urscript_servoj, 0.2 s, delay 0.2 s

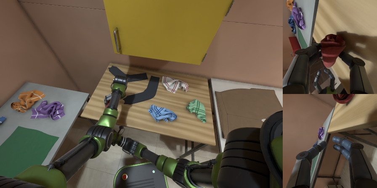R joints -49 -3 66 163 -56 -15, 423 194 806, 71 69 -14, 24 -43 -87, 14, tips 0 -16 146, 12 15 147, -12 16 146. L joints -19 29 67 -8 -100 115, 598 156 830, -9 74 -67, 8 -66 -75, 18, tips 0 18 145, 12 -17 146, -12 -17 147. Torso joints 600. Base. Head -9 54. Camera 105 -11 1595, 57 -9 -82, -15 -99 0
servoj([-0.8549, -0.0542, 1.1534, 2.8518, -0.9762, -0.2660]) # right
rq_move(226) # right
set_thumb([0.000, -0.016, 0.146]) # right
set_index([0.012, 0.015, 0.147]) # right
set_middle([-0.012, 0.016, 0.146]) # right
servoj([-0.3333, 0.5136, 1.1645, -0.1311, -1.7400, 2.0046]) # left
rq_move(219) # left
set_thumb([0.000, 0.018, 0.145]) # left
set_index([0.012, -0.017, 0.146]) # left
set_middle([-0.012, -0.017, 0.147]) # left
set_torso([0.600])
set_base([0.000, 0.000, 0.0000])
set_head([-0.1517, 0.9508])

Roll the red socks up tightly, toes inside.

set_middle([-0.012, 0.015, 0.146]) # right
servoj([-0.3141, 0.5020, 1.2301, -0.1428, -1.7751, 1.8728]) # left
rq_move(222) # left
set_index([0.012, -0.017, 0.147]) # left
set_middle([-0.012, -0.017, 0.146]) # left
set_base([0.000, 0.000, 0.0001])
set_head([-0.1517, 0.9495])
